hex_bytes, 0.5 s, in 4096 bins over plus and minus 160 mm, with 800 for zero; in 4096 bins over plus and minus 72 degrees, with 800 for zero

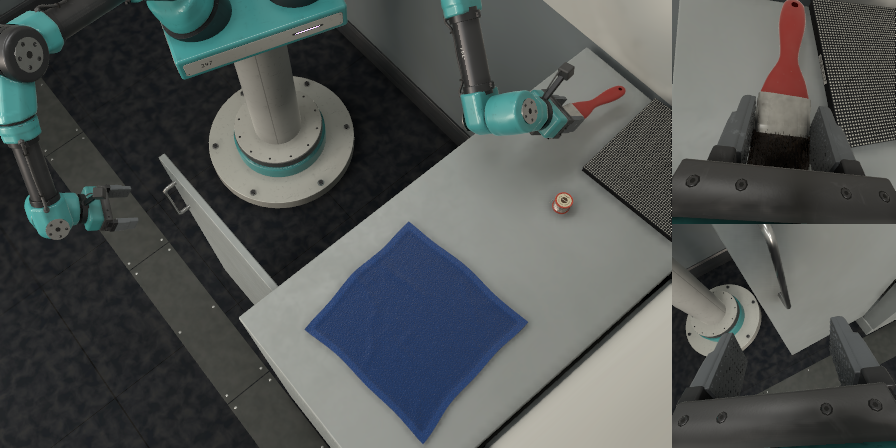R -592 1557 718, 80 55 26, 31 0 -95, 78. L 419 1346 817, 73 60 34, 48 -9 -88, 50. Camera 2350, -5 92 39, 100 6 0

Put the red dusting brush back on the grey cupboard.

8008008008008008002AF704713ABD84C816848926
